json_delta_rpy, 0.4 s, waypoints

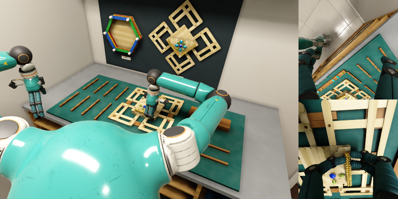R 491 -164 848, 1 2 -100, -91 41 0, 8, tips 0 -14 129, 12 11 131, -12 11 131. L 392 338 981, 1 0 -100, 94 33 1, 126, tips 0 88 138, 12 -86 139, -12 -87 139. Base. Camera -246 -155 1507, 80 1 -60, 3 -100 2

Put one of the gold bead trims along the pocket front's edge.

{"right": {"position": {"x": -0.1, "y": -0.4, "z": -6.3}, "grip": 0.00, "thumb": {"thumb_x": 0.0, "thumb_y": 4.9, "thumb_z": -1.3}, "index": {"index_x": 0.0, "index_y": -2.9, "index_z": -1.2}, "middle": {"middle_x": 0.0, "middle_y": -4.9, "middle_z": -3.0}}, "left": {"position": {"x": 0.0, "y": -0.1, "z": 0.0}, "thumb": {"thumb_x": 0.0, "thumb_y": 0.2, "thumb_z": -0.1}, "index": {"index_x": 0.0, "index_y": 1.1, "index_z": 0.4}, "middle": {"middle_x": 0.0, "middle_y": 0.2, "middle_z": 0.0}}, "base": {"forward": 0.0, "left": 0.3, "turn_left": 0.0}}
